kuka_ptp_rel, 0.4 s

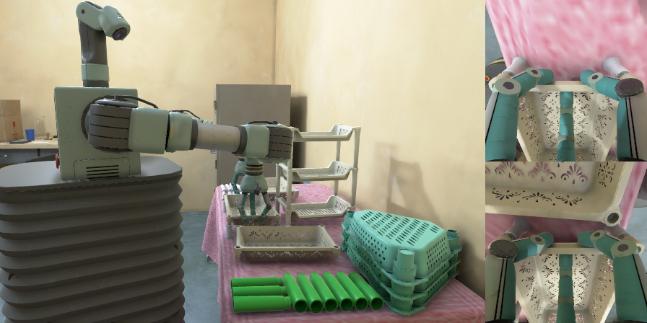R joints 83 8 -97 85 -126 97 99, 496 23 70, 0 0 -100, -63 77 0, 26, tips 0 -27 146, 23 12 147, -9 4 142. L joints 84 37 -98 72 -120 93 18, 590 276 70, 0 0 -100, 99 17 0, 27, tips 0 29 147, 25 -12 147, -7 -3 142. Torso joints 312. Base. Camera -30 -961 459, 43 88 -17, 90 -44 1

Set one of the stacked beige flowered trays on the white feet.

R: PTP_REL {A1 -0.27, A2 -0.13, A3 -0.10, A4 -0.62, A5 0.01, A6 -0.24, A7 -0.34}
R: GRIP(11.8)
L: PTP_REL {A1 -0.39, A2 -0.26, A3 0.09, A4 -0.65, A5 0.14, A6 -0.40, A7 -0.45}
L: GRIP(12.8)
